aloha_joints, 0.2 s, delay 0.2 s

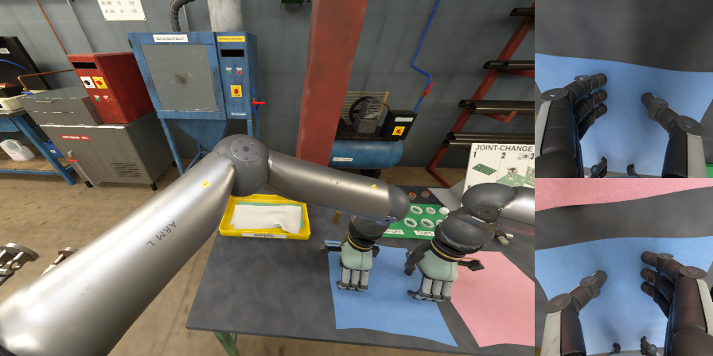R joints 124 69 -135 118 -75 7 -44, 408 -397 8, -6 1 -100, -100 3 6, 43, tips 0 -31 145, 23 30 147, 0 30 147, -23 30 147. L joints 104 -23 -110 74 -67 23 7, 414 -202 8, -6 -1 -100, 100 -2 -6, 44, tips 0 32 145, 23 -30 147, 0 -29 147, -23 -30 147. Torso joints 653. Base. Head 6 37. Camera 140 6 561, 79 8 -61, 10 -100 0
[1.820, -0.393, -1.924, 1.292, -1.174, 0.400, 0.123, 0.35, 0.000, 0.032, 0.145, 0.023, -0.030, 0.147, 0.000, -0.029, 0.147, -0.023, -0.030, 0.147, 2.169, 1.208, -2.364, 2.063, -1.317, 0.116, -0.761, 0.34, 0.000, -0.031, 0.145, 0.023, 0.030, 0.147, 0.000, 0.030, 0.147, -0.023, 0.030, 0.147, 0.653, 0.000, 0.000, 0.000, 0.098, 0.650]

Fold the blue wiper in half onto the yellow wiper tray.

[1.815, -0.388, -1.905, 1.336, -1.181, 0.382, 0.158, 0.35, 0.000, 0.031, 0.145, 0.023, -0.030, 0.146, 0.000, -0.030, 0.147, -0.023, -0.030, 0.147, 2.178, 1.244, -2.366, 2.103, -1.338, 0.101, -0.753, 0.36, 0.000, -0.033, 0.145, 0.023, 0.030, 0.147, 0.000, 0.030, 0.146, -0.023, 0.030, 0.147, 0.652, 0.000, 0.000, 0.000, 0.098, 0.651]
